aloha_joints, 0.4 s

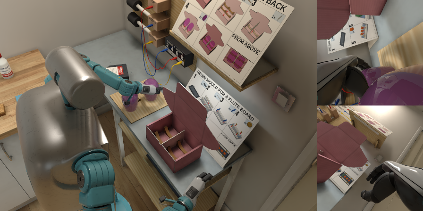R joints -19 48 3 121 11 -1 33, 465 -299 136, 72 27 -64, 61 22 77, 32, tips 15 23 124, 21 70 125, 4 70 125. L joints 45 58 -66 119 -3 -70 23, 515 330 83, 40 65 -65, -85 52 0, 82, tips 15 2 125, 21 -94 125, 4 -97 125. Torso joints 307. Base. Camera 43 -693 1204, 31 59 -74, 90 -44 2
[0.787, 1.021, -1.160, 2.081, -0.045, -1.225, 0.407, 0.85, 0.015, 0.002, 0.125, 0.021, -0.094, 0.125, 0.004, -0.097, 0.125, -0.340, 0.840, 0.059, 2.110, 0.192, -0.010, 0.577, 0.34, 0.015, 0.023, 0.124, 0.021, 0.070, 0.125, 0.004, 0.070, 0.125, 0.307, 0.000, 0.000, 0.000]

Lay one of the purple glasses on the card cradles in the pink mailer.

[0.802, 1.030, -1.096, 2.108, 0.049, -1.263, 0.465, 0.70, 0.015, -0.015, 0.125, 0.020, -0.081, 0.126, 0.004, -0.091, 0.125, -0.340, 0.840, 0.059, 2.110, 0.192, -0.010, 0.577, 0.34, 0.015, 0.023, 0.124, 0.021, 0.070, 0.126, 0.004, 0.070, 0.125, 0.307, 0.000, 0.000, 0.000]
